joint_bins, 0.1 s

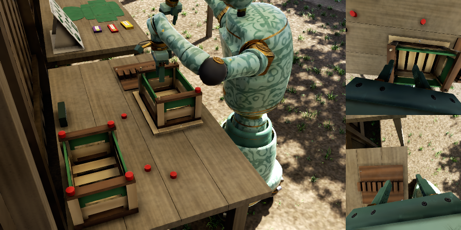R joints 148 68 -110 127 -128 134 -110, 411 -345 230, 12 -24 -96, -90 -43 -1, 66. L joints 120 46 -85 104 153 -130 116, 491 216 224, 0 0 -100, 14 -99 0, 50. Torso joints 218. Base. Camera 554 1379 869, -8 -81 -59, -100 10 0

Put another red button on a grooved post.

128 128 128 128 128 128 128 153 124 137 130 123 125 124 119 115 128 128 128 128
